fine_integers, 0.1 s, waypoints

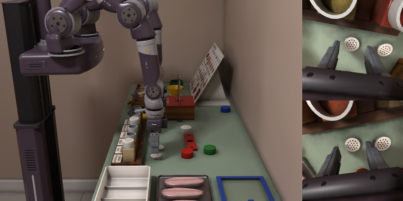R 368 -217 48, -1 0 -100, 0 100 0, 56. L 365 31 47, -1 0 -100, 2 100 0, 56. Base. Camera 415 -1521 649, -4 95 -31, 100 3 -3
36767,-21734,4776,-52,-31303,36,5558,36523,3094,4692,-242,-31340,-66,5554,0,0,0

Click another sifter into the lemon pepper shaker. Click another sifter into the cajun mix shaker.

36967,-21727,2176,-47,-31299,37,5558,36730,2900,2292,-238,-31332,-57,5554,-75,-70,-1
